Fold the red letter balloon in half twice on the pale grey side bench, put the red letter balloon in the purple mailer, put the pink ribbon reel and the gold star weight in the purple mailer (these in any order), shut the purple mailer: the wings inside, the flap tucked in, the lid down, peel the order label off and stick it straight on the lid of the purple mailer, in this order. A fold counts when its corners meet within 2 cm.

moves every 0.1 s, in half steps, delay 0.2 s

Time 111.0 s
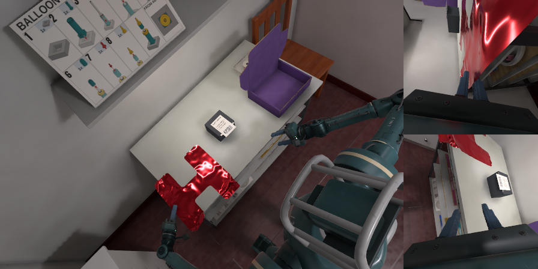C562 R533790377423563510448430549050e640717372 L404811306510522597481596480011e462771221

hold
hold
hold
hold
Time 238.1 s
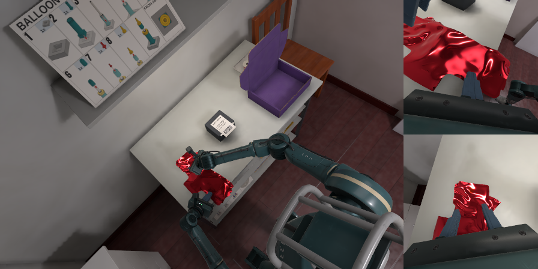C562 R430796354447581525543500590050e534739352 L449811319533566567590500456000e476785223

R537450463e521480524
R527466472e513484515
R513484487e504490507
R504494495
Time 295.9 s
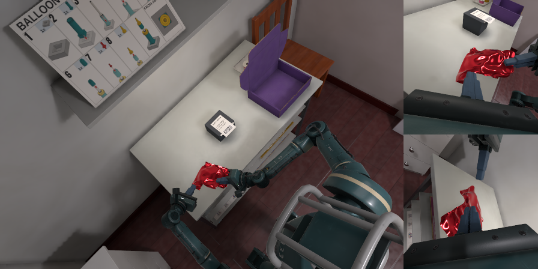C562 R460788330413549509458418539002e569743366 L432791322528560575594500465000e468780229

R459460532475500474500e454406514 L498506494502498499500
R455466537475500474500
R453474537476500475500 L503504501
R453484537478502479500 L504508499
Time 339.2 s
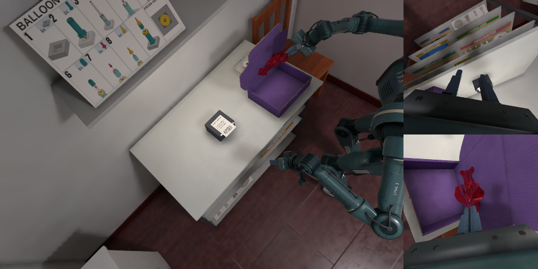C562 R555751472444579524441441555002e641742497 L529780346454582534411460478040e608749276

hold
R503516498
R508536494
R512560492
R512574492
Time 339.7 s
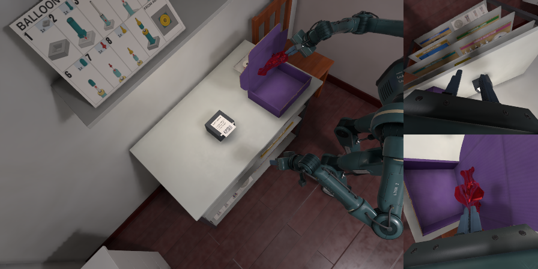C562 R556754472444579524441441555002e642744497 L529780346454582534411460478040e608749276

R508584494
R503584498
R500580500
R502580499
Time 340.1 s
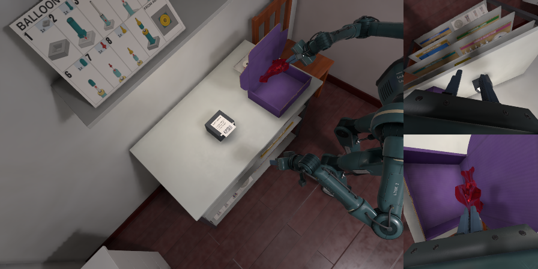C562 R558769470444579524441441555002e648752496 L529780346454582534411460478040e608749276

R503576498497500499500
R506568494496500498500
R509560492494500494500
R513552487493500493500
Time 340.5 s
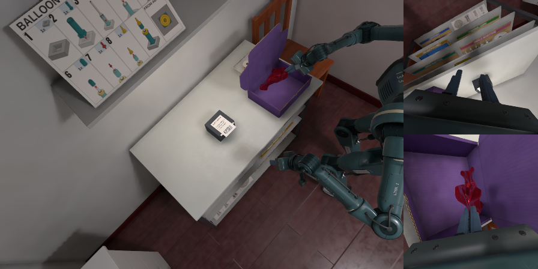C562 R558786470444580524441442556002e652758494 L529780346454582534411460478040e608749276

R514544485492500491500
R514542485490500490500
R514538488489500488500
R510534490489500488500
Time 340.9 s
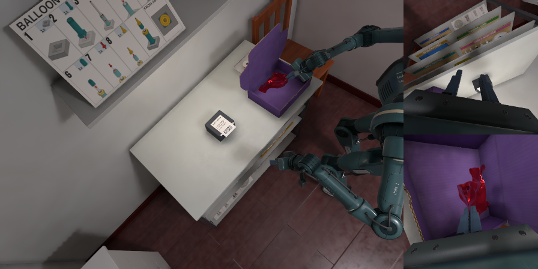C562 R561796467449584519438448559002e654761492 L529780346454582534411460478040e608749276

R506520494
R502508496
hold
hold
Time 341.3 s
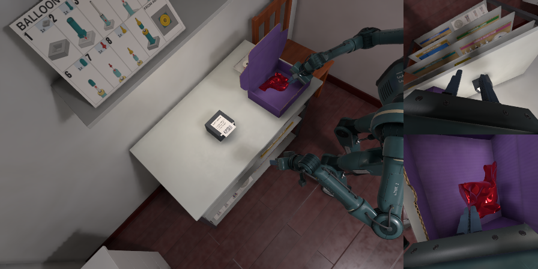C562 R563802466455588515435456561002e654762491 L529780346454582534411460478040e608749276

hold
hold
hold
R502500499
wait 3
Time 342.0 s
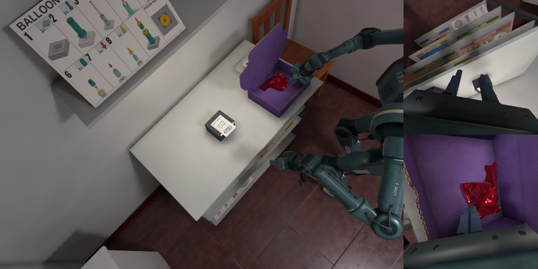C562 R563802465454588515435456561002e654763491 L529780346454582534411460478040e608749276

R500500500500500500507
hold
hold
hold
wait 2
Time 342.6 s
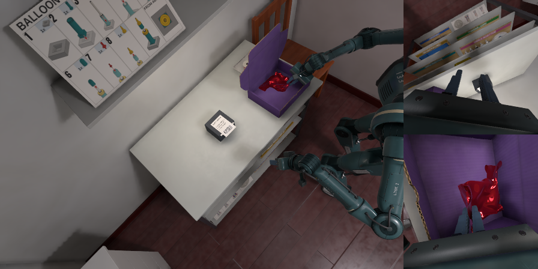C562 R563802465454588515435456561008e654763491 L529780346454582534411460478040e608749276

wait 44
R500500500500500500507
hold
hold
hold
R500500500500500500508
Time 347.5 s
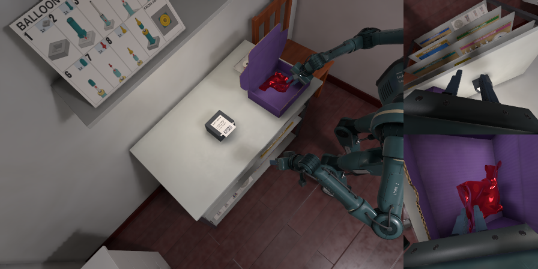C562 R563802465454588515435456561015e654763491 L529780346454582534411460478040e608749276

hold
hold
hold
R502496499499500498500
R506488494
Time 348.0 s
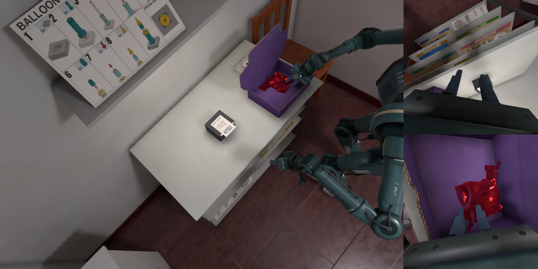C562 R563802465454588515435456561023e654763491 L529780346454582534411460478040e608749276

R509482492496500498500
R510480490
R510480490498500497503
R510476490
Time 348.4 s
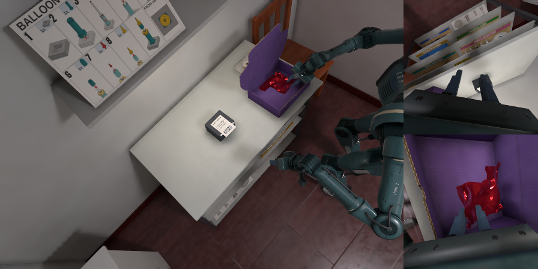C562 R564799464456589513434458562023e654762492 L529780346454582534411460478040e608749276

R507470493500500500503
R507464493501500502500
R507456493502500503507
R507446493505500504500
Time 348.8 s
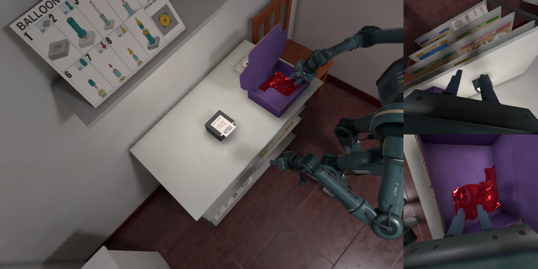C562 R566793462456589513434458562029e653761492 L529780346454582534411460478040e608749276

R507446493506500506503
R506456494503500505500
R503470498502500503500
hold
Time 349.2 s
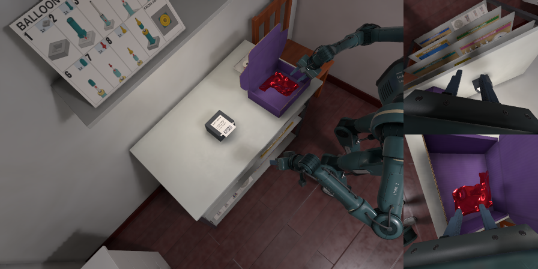C562 R568782461453587515435454561040e652758494 L529780346454582534411460478040e608749276

hold
hold
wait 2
R511498517493512500500
R524496539486524500504
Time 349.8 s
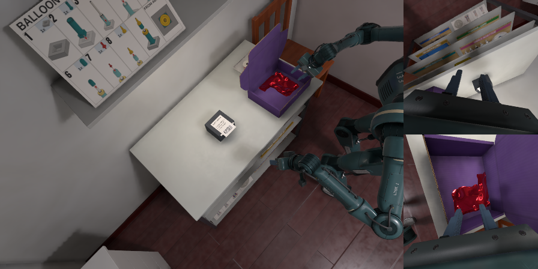C562 R568780461452586516436453560040e651757494 L529780346454582534411460478040e608749276

R539494565474538501500
R549494580466550499503
R554494587463554499500
R553494585466554499500
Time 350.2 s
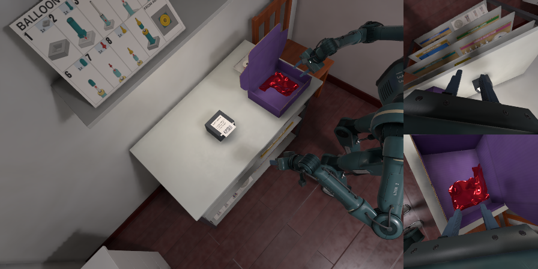C562 R574780471455588513450463579045e661759498 L529780346454582534411460478040e608749276

R553494585466556499500e565494521
R551494579466556499504
R550496577466556499500
R548500571467556498500
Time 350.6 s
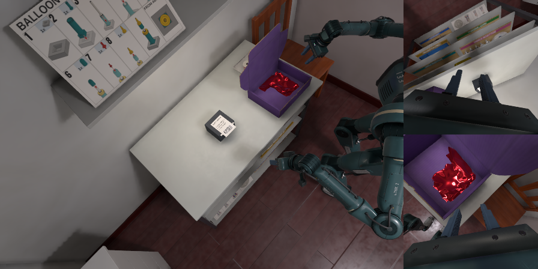C562 R585778489461592507487487598049e674758502 L529780346454582534411460478040e608749276

R547500570468556500500
R545500566470556499504
R544502565470558499500
R543502563469558497500
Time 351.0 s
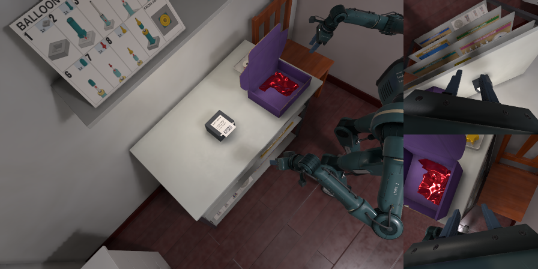C562 R595778504463593500528511595053e685758503 L529780346454582534411460478040e608749276

R542504559470556499500
R541504557470558499505
R539504554472558497500
R540504552472558497500
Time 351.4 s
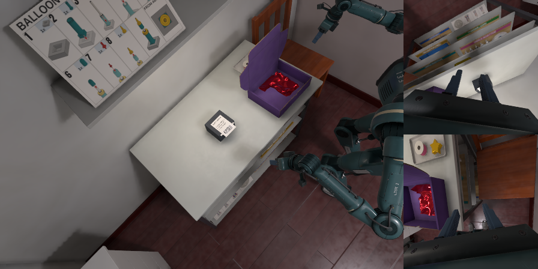C562 R604778517463593495565530570057e691758503 L529780346454582534411460478040e608749276

R539506551473558499500
R538506549471560500504
R536504546471560500500
R536504543473558499500
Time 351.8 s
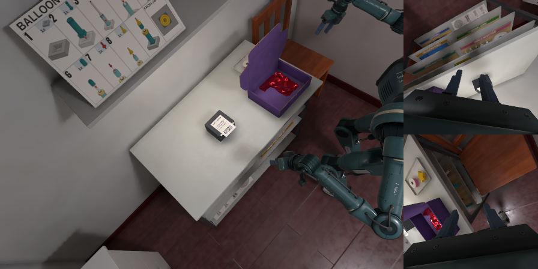C562 R612779528461592491587539529062e696758502 L529780346454582534411460478040e608749276

R535506541473558499500
R534506540473558499504
R532504536472560502500
R532504536472560502500
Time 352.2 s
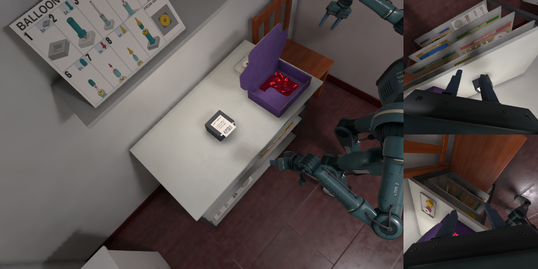C562 R620780538458590490590540482066e698759501 L529780346454582534411460478040e608749276

R531504535472558502500
R530504533472560502500
R529504531473560504500
R526502531473560504503
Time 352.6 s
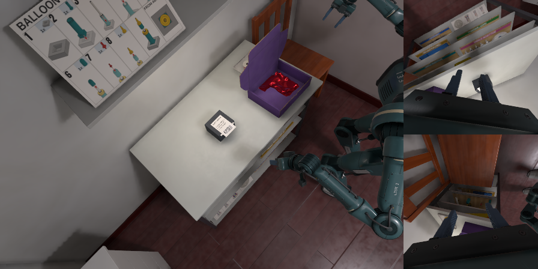C562 R626781545452588492571533438066e700761499 L529780346454582534411460478040e608749276

R525500529473558506500
R523500528472558509500
R523500528472558509500
R522500526474556508500
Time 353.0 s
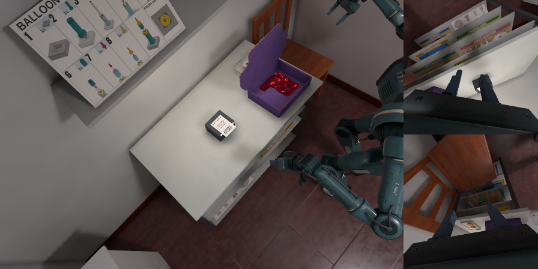C562 R632781552446584496536519408069e700764496 L529780346454582534411460478040e608749276

R518498519477546506500
R512500514483534504500
R506500508492518503500
R502500503498506501500
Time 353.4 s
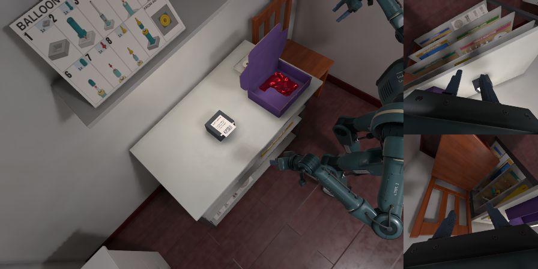C562 R636781557442581502499502400069e700766494 L529780346454582534411460478040e608749276

hold
hold
hold
B500498507
B500493518
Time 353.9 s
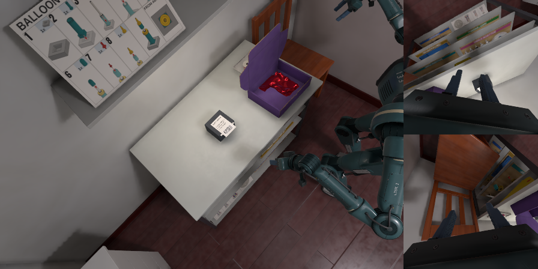C562 R637781557441581504493500400069e700766494 L529780346454582534411460478040e608749276

B501487531
B502482543
B503479554
B503475563
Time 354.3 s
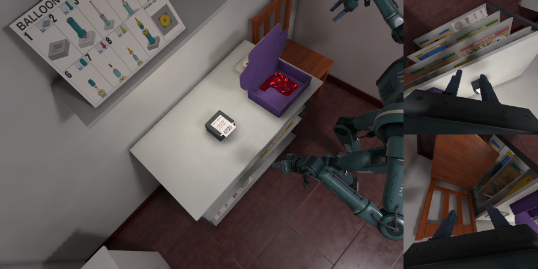C562 R628781558441581500500500400069e693766501 L533780340452582531413460473040e619749276

B503472570
B503471575
B504470579
B504470577
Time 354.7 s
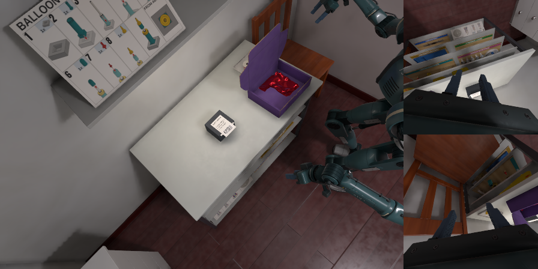C562 R600781558442581489519500402069e673766514 L548780326447582522420460456040e647749280

B504470576
B503472572
B503474566
B502478556
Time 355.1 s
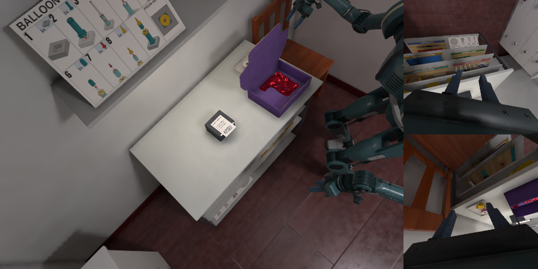C562 R567781551446581476541500409069e649766525 L570780313443582509432460439040e675749290

B502482546
B501486536
B501491524
B500496511
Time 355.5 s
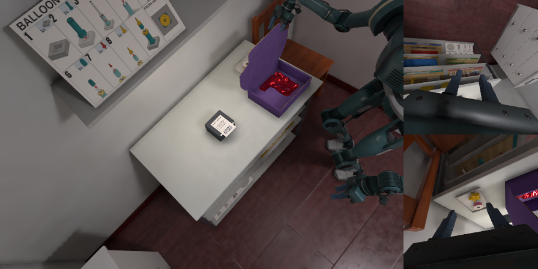C562 R546781541451581468555500416069e633766528 L586780307443582500442460429040e692749300

hold
hold
hold
hold
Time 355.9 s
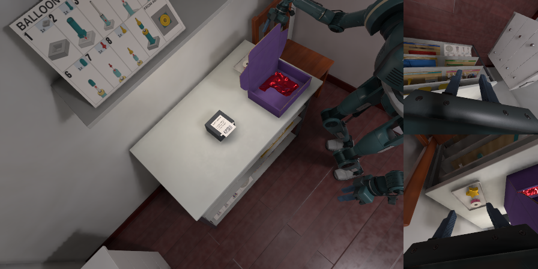C562 R542781539452581466557500418069e631766529 L589780306443582498444460427040e694749301

R477524484500498500500
R456548467502498499500
R446558459501498497500
R449552464502496499500
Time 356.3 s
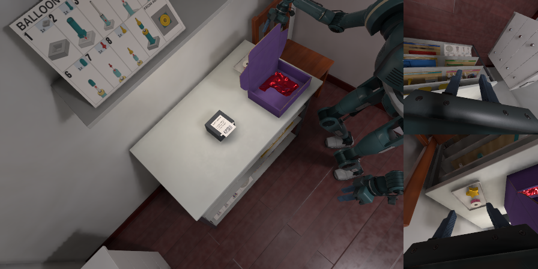C562 R539784537452581466558500418069e628767526 L589780306443582498444460428040e694749301

R468532478
R490512492502500499500
hold
hold
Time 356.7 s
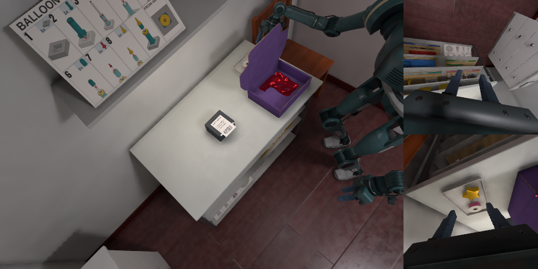C562 R530793530454582466559500420069e623768523 L589780306443582498444460428040e694749301

R496510498502498496500
R491520494506498491500
R487532492509496489500
R485540488510496486500
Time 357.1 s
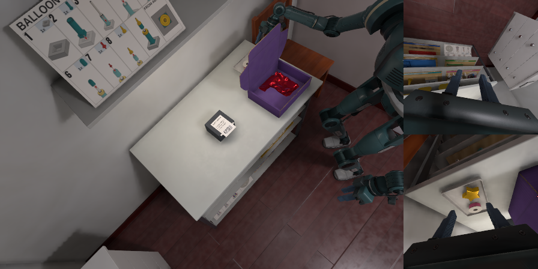C562 R530795530456583467560500420069e622767523 L589780306443582498444460428040e694749301

R488538489509496489500
R490534492506498494500
R492530496
R492530496
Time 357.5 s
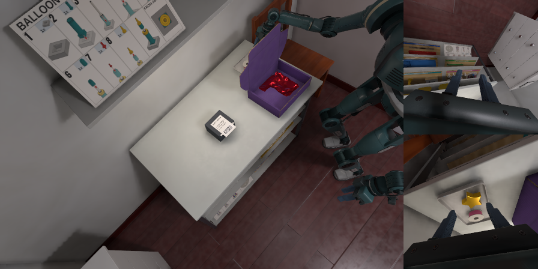C562 R527803528464589471562500422069e617766521 L589780306443582498444460428040e694749301

R494530494
R494528494500500500485
R497516495
R501506497500500500472
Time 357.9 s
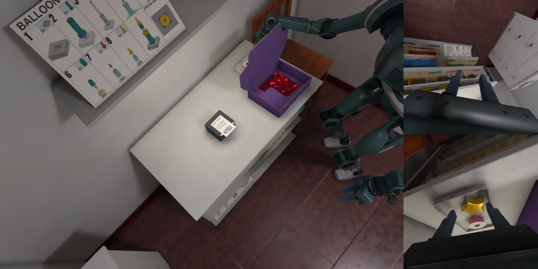C562 R526809527465589472562500422069e616767519 L589780306443582498444460428040e694749301

R503500498
R503500498500500500490
R502500499500500500490
R502500499500500500490
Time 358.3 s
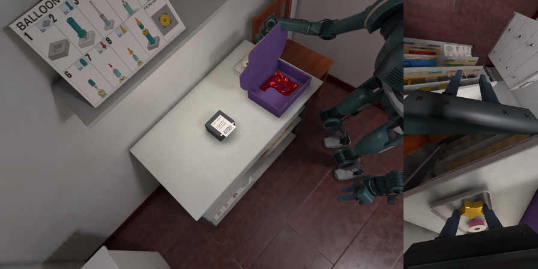C562 R526810526465589472562500422051e616767518 L589780306443582498444460428040e694749301

R501500497500500500490
hold
R500500500
hold
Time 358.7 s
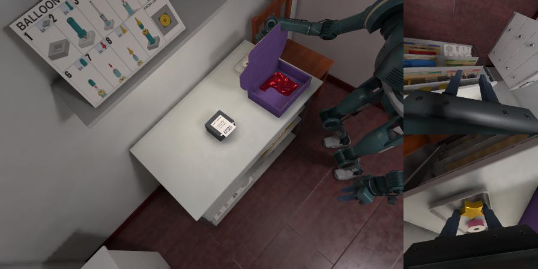C562 R526810526464589472562500422051e617768518 L589780306443582498444460428040e694749301

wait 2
R500486500
R501470502
R509452506
R521442510497502502500
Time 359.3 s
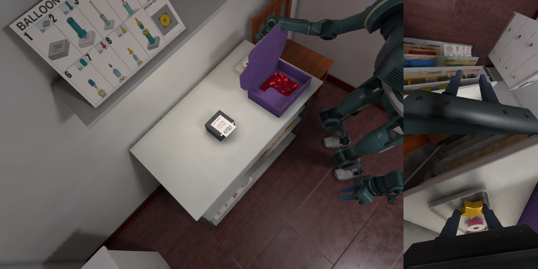C562 R526808526464589472562500422051e617767519 L589780306443582498444460428040e694749301

R545446523494502506500
R567454534494504509500
R581458534494504509500
R588458527491504508500
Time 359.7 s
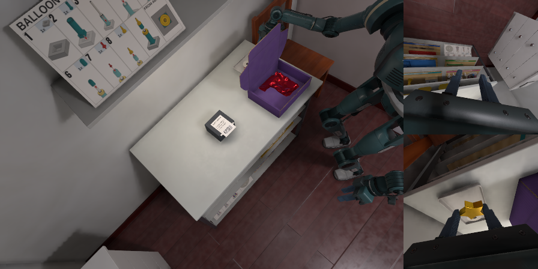C562 R535796530460587470560500420051e625768524 L589780306443582498444460428040e694749301

R590460512491504508500
R591464496494504509500e584522496
R591466477494502509500
R590468461493502507500
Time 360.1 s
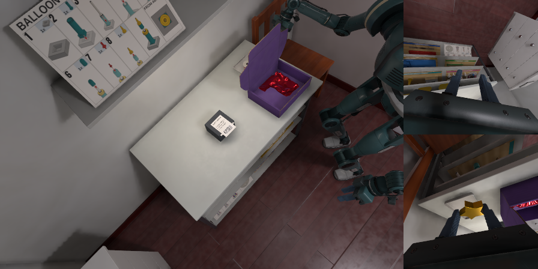C562 R554788534453582468558501418051e642773525 L589780306443582498444460428040e694749301

R580472446495498503500
R571476433497494502500e566512480
R559482419498492501500e565502490
R551486408497488499500e552504484
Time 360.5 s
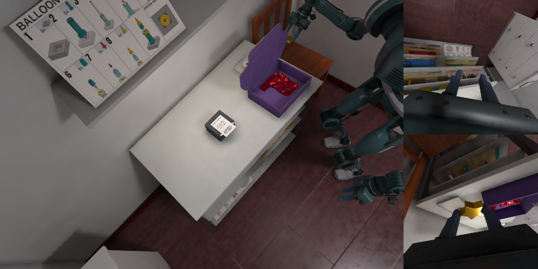C562 R571781523450579465558501419051e657777520 L589780306443582498444460427040e694749301

R538490402499482498500
R526494396501478497500
R510498394504472495500
R499502395506468494500
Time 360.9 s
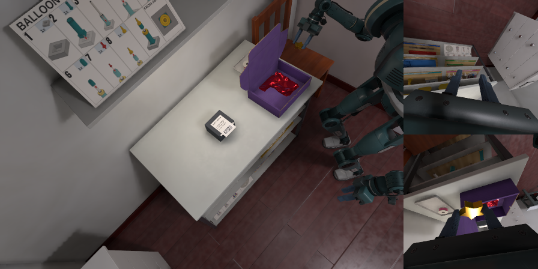C562 R580779503455580460567501426051e665778517 L589780306443582498444460428040e694749301

R484508397507462493500
R473512403510458493500e419480538
R459518412514454493500e399466547
R450526423517452493500
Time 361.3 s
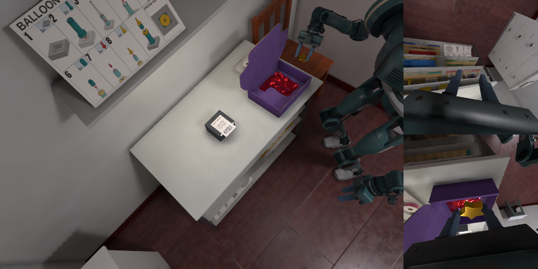C562 R577780481471584455585501447051e653776522 L589780306443582498444460427040e694749301

R438532431519448492500
R432534439522446493500e371466488
R440530454518454495500e393464485
R454522471513468498500e428472486
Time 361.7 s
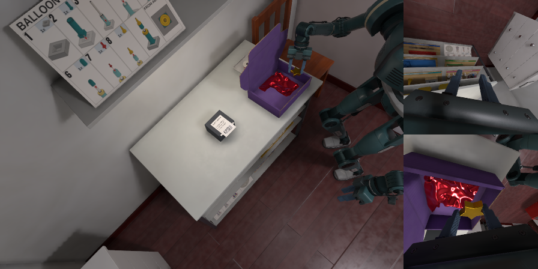C562 R566787466492592461598500482051e627770523 L589780306443582498444460428040e694749301

R474512484507482500500e462486490
Re486494497
hold
hold
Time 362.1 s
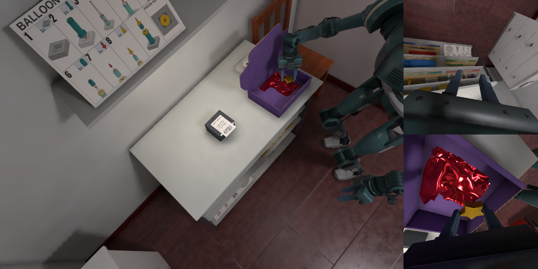C562 R560790462499594466600500497051e617766521 L589780306443582498444460428040e694749301

R498514501500498500500
R499530503500496500500
R502546506500494500500
R504556507503492501500
